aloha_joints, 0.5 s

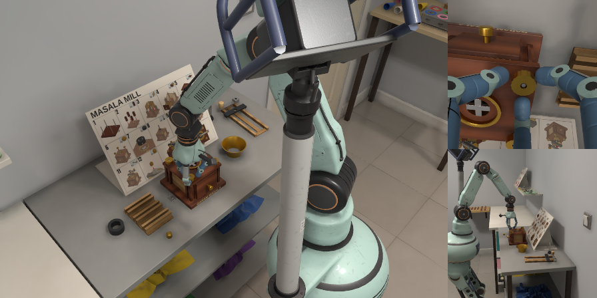R joints -19 17 123 -4 34 -45, 369 125 119, 0 -1 -100, 38 92 -1, 31, tips 0 -24 147, 20 12 147, -21 12 146. Torso joints 305. Base. Camera -315 669 1049, 51 -52 -68, -70 -72 2
[-0.327, 0.295, 2.154, -0.069, 0.599, -0.794, 0.22, 0.000, -0.024, 0.147, 0.020, 0.012, 0.147, -0.021, 0.012, 0.146, 0.305, 0.000, 0.000, 0.000]

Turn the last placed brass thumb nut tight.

[-0.333, 0.299, 2.153, -0.069, 0.598, -1.942, 0.22, 0.000, -0.023, 0.147, 0.020, 0.013, 0.147, -0.020, 0.011, 0.146, 0.305, 0.000, 0.000, 0.000]
